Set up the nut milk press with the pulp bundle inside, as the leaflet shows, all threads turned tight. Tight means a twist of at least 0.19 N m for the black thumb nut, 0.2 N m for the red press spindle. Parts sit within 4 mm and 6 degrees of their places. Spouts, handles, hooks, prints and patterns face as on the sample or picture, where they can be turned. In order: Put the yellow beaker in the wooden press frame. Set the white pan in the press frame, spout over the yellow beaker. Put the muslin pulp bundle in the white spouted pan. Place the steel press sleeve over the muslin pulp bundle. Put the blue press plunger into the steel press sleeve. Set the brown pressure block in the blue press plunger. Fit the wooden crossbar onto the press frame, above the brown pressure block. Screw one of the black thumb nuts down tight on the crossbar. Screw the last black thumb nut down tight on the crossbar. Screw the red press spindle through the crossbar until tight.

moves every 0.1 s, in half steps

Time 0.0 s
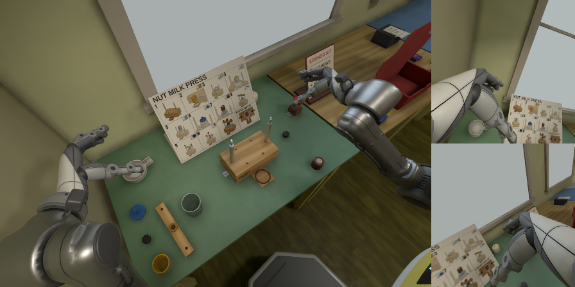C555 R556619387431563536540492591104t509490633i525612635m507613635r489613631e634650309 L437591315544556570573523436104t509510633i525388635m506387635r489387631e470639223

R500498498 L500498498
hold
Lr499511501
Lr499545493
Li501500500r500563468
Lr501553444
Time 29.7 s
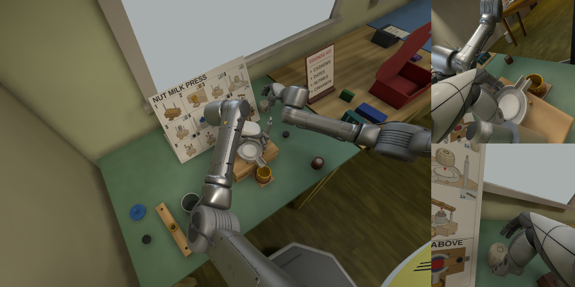C555 R542681434468593521506480598066t512510634i526591635m507593635r489543571e623636339 L517672364501600498401501485097t509509633i526395637m507397635r489453560e485628279

R501534496t501505500i500495500m500495500 Lt500499500m500499500
R501524496t501505500i500495500m500495500 L497494495m500497500
R502514498t501504500i500495500m500495500 L499482496
R500504498t501504500i500495500m500495500 L499472494m500499500
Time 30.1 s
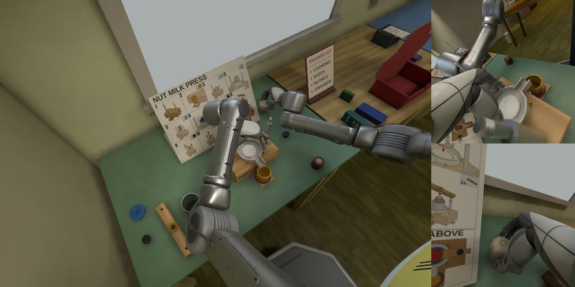C555 R542686434468593521506480598054t513515634i526585635m507586635r489543571e621637338 L517670364501600498401501485097t509508633i526395637m507394635r489453560e485628278

Rt501504500i500495500m500495500 L501468494
Rt500499500i499500500m500495500 L501472494t500501500i500497499m500498500r500502504
Ri500501500m500495500 L499482496t500502500i500495499m500494500r500503507
Rt500502500i500499500m500499500 L499492496i500494499m500493500r500503507
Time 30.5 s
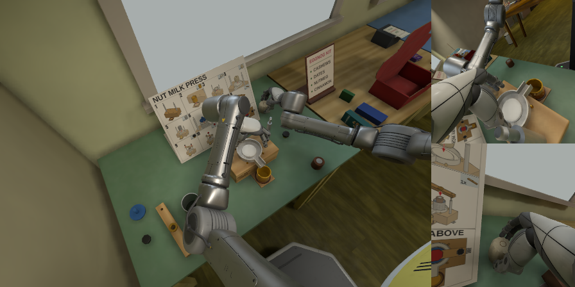C555 R542686434468593521506480598052t513514634i525584635m507581636r489543571e621637338 L517666363501600498401501485103t509510633i526391636m507390635r489456566e483627278

Rt501508500i500496500m500499499r500500499 Li500496499r500501506
Rt501513499i500494499m500497499r500500497 L500498498r500500504
Rt501513499m500495499 Li500498499
Rt501512499i499493499m500494499r500500497
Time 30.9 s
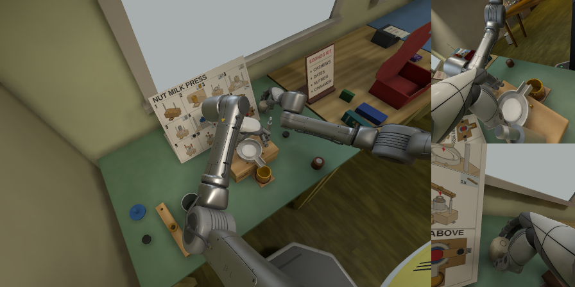C555 R542686434468593521506480598049t513518634i526583635m507582635r489543569e621637338 L517666363501600498401501485104t509510633i526390636m507387635r489456570e483627278

Rt501512499m500494499r500500497 Lr500500501
Rt501511499r500500497
Rt501512499r500500497
Rt500512498r500501497
Rt500512498r500501497
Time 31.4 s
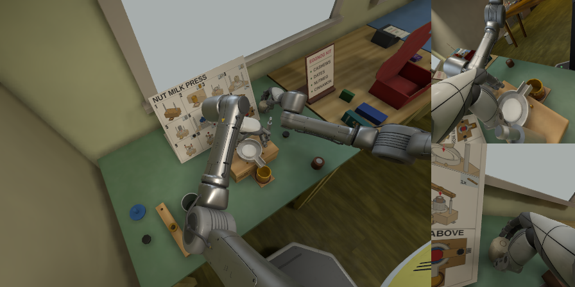C555 R542686434468593521506480598048t513518634i525582635m507582635r489543564e621637338 L517666363501600498401501485104t509510633i525393636m507387635r489456571e483627278

Rt500512498r500501497
Rt500511499 L499498496
R499498496t500511499r500501498
Rt500512499
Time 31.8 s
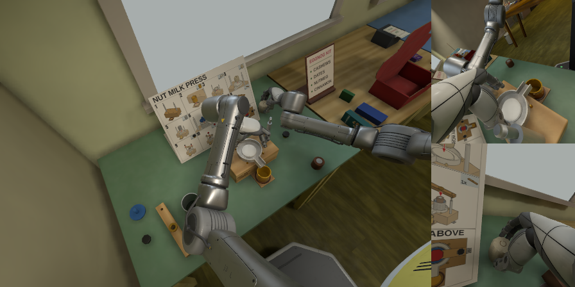C555 R542686434468593521506480598048t513518634i525582635m507581635r489545561e621637338 L516666363501600498401501485104t509510633i525393636m507387635r489456571e483627278

Rt500512498r500502499
Rt500512498
Rt500512498 L502498498t500497501i500496499m500501500
Rt500511499 L510496490t501494501i500500499m500505500
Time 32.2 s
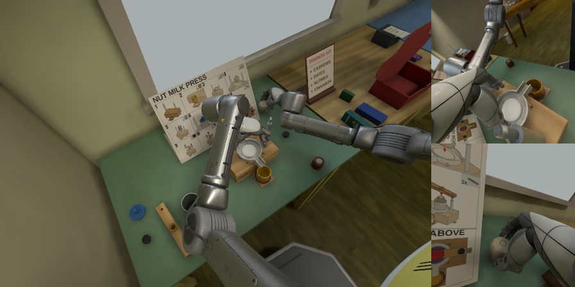C555 R542686434468593521506480598048t513518634i525582635m507582635r489547560e621637338 L517665363501600498401501485103t509508634i525391636m507388635r489456571e483627278

Rt500511499 L521494480
Rt500512499 L531490468502496502500i500502500m500505500
Rt500512498 L535486458502490502500t500499500m500501500
Rt500512498 L523486441503478503500t500494501i500503501m500504501r500500498e504540442
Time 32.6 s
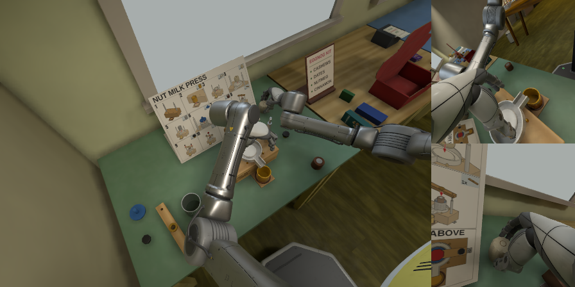C555 R542686434468593521506480598048t513518634i525582635m507582635r489547560e621637338 L523663356500600499402499479094t510503634i525393636m507393635r489456571e483632273

R500496498t500512498 L498484430505468505500t500502500i501500500m500501500r500501500e499544418
R503480495t500511499 L470488428507464506500t500498500i500501500m500502500e491538408
R506458489t500512499 L449492434507462506500t500494500i500502500m500503499r500500498e485528409
R521444470t500512499 L436496444507462506500t500489501i499504501m500505500r500500497e486522413
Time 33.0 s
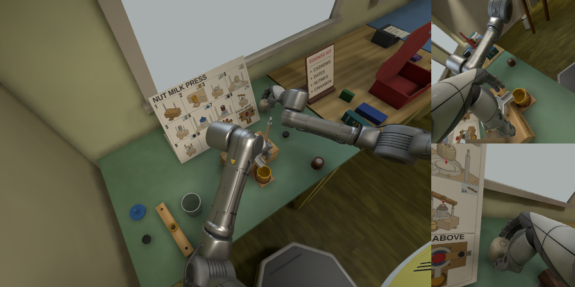C555 R543681433468592521506480598048t513517634i525582635m507581635r489547560e623637338 L515661342495600504411498454086t511498635i525396636m507397635r489457570e482640254

R536438446t500512498e560518486 L431498449509462506500t499504499i500499499m500498500r500500501e491518418
R544436426t500512498e567522475 L430500453509462506500e494516421
R544434417t500512498e560522470 L429500456509462506500e500514424
R537434412t500512498e548520465 L427500458511462506500m500499500e505512427
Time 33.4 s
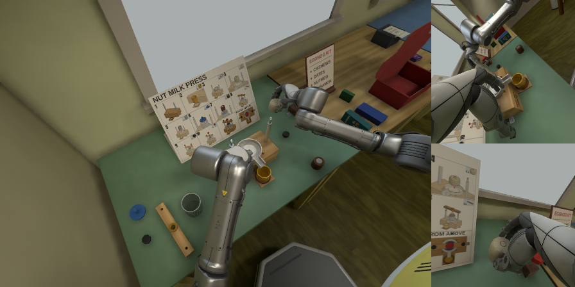C555 R552668417468592521506480598048t513517634i525582635m507581635r489547560e637642332 L500661333490599509428499431093t510503634i525394635m507394635r489457571e481644235

R530434408t500512498e538518467 L425502460511462506500e509510428
R524434407498502500500t500512498e525516470 L424504461511462504500e515510432
R516432407t500512499e512514474 L424506461511464504500e520510435
R505432407t500512499e497512477 L427506460511464504500e525510440
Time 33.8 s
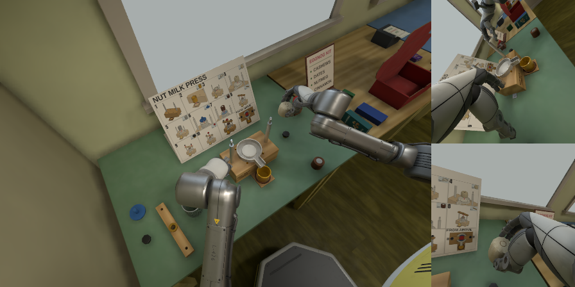C555 R556654398468592522508480598048t513517634i525582635m507581635r489547560e643646325 L484662325484598514449504414094t510504634i525394635m507394635r489457571e484646220

R500432406500500498500t500512499e484512480 L427506460514462503500e530510443
R490434404t500512498e469512483 L428508462514464503500e536512448
R477434407t500512498e452508488 L434510466514466503500
R462438410t500512498e434504492 L441514469512470502500
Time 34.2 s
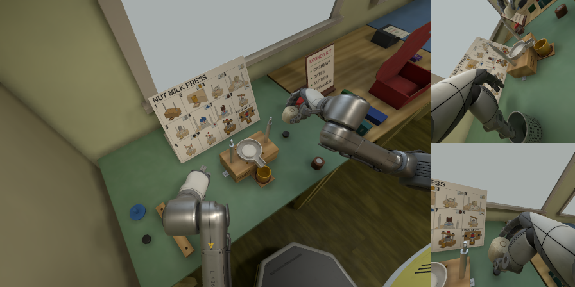C555 R553640379469592522508479598048t513517634i525582635m507581635r489547560e638648321 L468664318479596518473512405094t510504634i525394635m507394635r489457571e491648208

R449446412498502500500t499512498e420502491 L450518473510474502500
R432462418t499512498i500495500e410498489 L466524478508480502500
R417478429t499512498e407494486 L481524486504488501500
R409506448t499512498e417494485 L490518492
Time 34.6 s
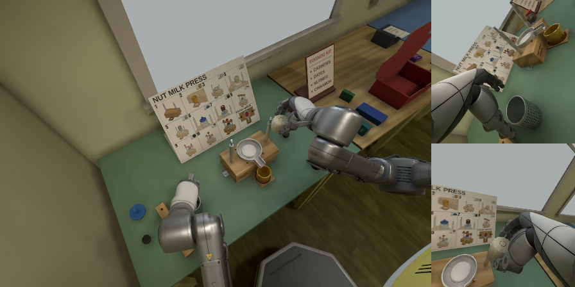C555 R538634363469592522509480598048t513518634i526582636m507581635r489547560e621648318 L461669314477595520485516403094t510504634i525394635m507394635r489457571e498650203

R405534466t499512498e434494482 L498510498
R415560488t499512498i499494499e458496485
R430576504500500502500t499512498e476498487
R450582512t499512498e491502492
